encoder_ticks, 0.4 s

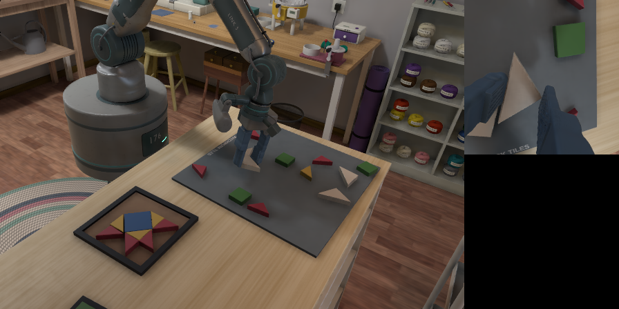R joints 11 34 101 -14 51 -145, 543 -149 72, -13 -17 -98, -59 -78 21, 40. Torso joints 151. Base. Camera 874 -935 676, -34 75 -57, 89 45 6
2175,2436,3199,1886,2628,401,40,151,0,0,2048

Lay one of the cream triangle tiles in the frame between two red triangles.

2326,2471,3137,1898,2682,504,36,151,0,0,2048
